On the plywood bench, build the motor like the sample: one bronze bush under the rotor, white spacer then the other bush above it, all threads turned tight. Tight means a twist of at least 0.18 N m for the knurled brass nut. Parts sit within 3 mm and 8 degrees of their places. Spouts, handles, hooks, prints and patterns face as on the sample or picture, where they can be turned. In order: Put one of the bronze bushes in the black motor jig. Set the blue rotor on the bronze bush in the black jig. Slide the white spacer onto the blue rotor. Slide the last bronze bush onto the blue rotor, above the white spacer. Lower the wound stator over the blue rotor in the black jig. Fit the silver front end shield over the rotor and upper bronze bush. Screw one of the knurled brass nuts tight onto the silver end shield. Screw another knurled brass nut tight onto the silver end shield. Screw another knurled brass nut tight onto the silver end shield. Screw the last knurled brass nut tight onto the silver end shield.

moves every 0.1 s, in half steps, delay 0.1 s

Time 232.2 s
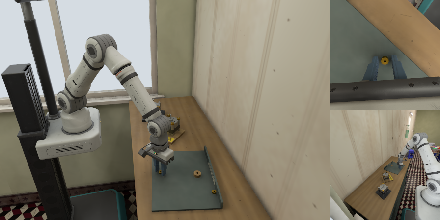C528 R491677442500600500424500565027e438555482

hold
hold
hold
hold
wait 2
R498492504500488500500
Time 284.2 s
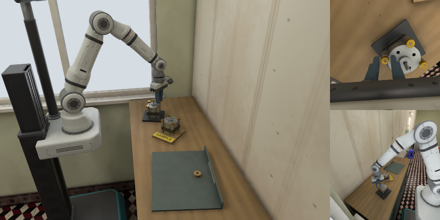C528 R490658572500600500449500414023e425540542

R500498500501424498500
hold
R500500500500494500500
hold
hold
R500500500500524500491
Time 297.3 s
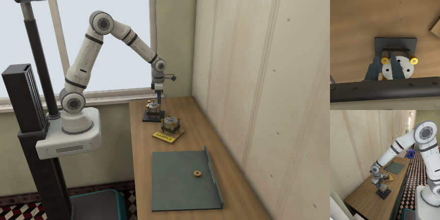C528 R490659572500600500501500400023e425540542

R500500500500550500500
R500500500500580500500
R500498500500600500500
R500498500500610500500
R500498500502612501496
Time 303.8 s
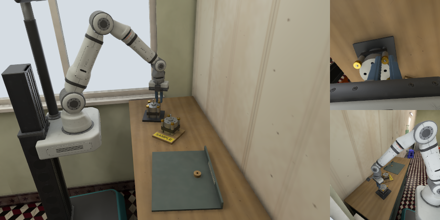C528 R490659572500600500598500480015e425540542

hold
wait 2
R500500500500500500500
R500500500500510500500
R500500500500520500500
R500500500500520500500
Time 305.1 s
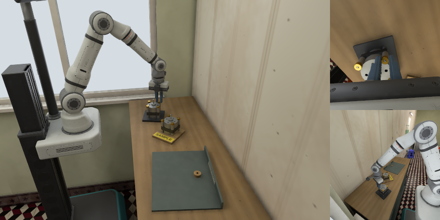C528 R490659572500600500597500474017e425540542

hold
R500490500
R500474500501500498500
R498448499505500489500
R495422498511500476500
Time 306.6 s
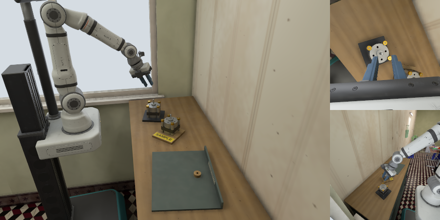C528 R476629566540590519589466470027e381528521

hold
hold
hold
hold
hold
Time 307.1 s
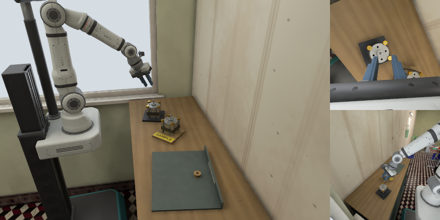C528 R476629566540590518589466471027e381528521

hold
hold
hold
hold
hold
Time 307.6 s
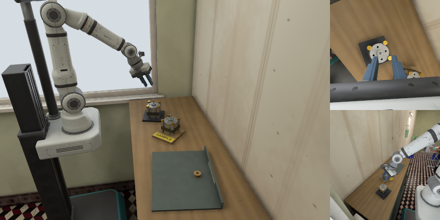C528 R476629566540590518589466471027e381528521

done
